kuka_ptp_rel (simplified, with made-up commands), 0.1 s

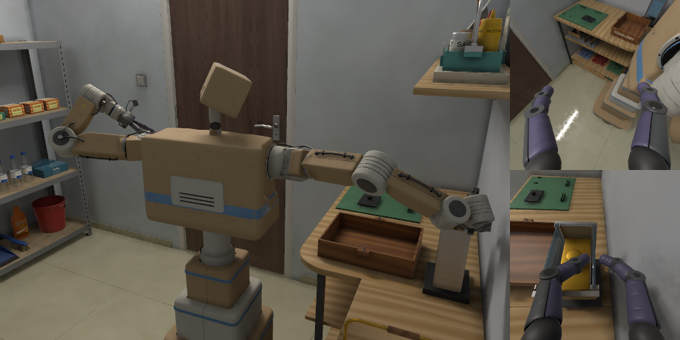R joints 67 125 -121 53 41 63 -157, 98 -796 997, 82 -7 -57, -9 -100 0, 14, tips 0 -16 146, 0 14 146. L joints 89 123 -33 126 -77 75 166, 165 365 1157, 36 -72 -60, -86 -50 7, 126, tips 0 75 146, 0 -74 147. Torso joints 441. Base. Camera -1137 -630 1554, 87 37 -33, 39 -92 -1

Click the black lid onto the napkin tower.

R: PTP_REL {A1 -0.18, A2 0.13, A3 0.27, A4 -0.01, A5 0.04, A6 0.17, A7 0.16}
R: GRIP(14.5)
